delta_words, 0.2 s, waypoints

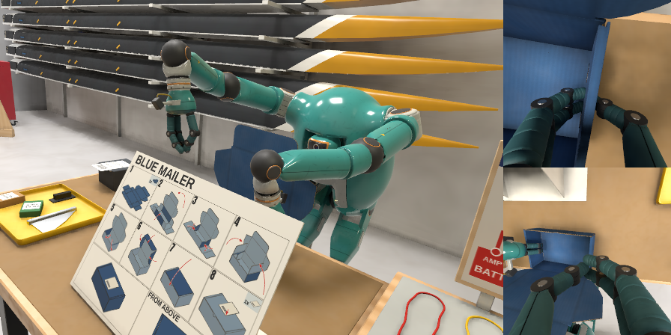R -154 227 858, 15 98 -11, -80 19 57, 0, tips 0 -6 143, 12 2 145, -12 2 145. L 84 434 729, 13 98 17, 81 0 -59, 1, tips 0 10 143, 12 -7 143, -12 -9 145. Base. Camera 465, 3 29 96, 99 -10 0

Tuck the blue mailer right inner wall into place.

R near 1t500520487i500483491m500484491 L right 2 down 7 near 2 tipaway 0 close 1t500476487i500519491m500519491
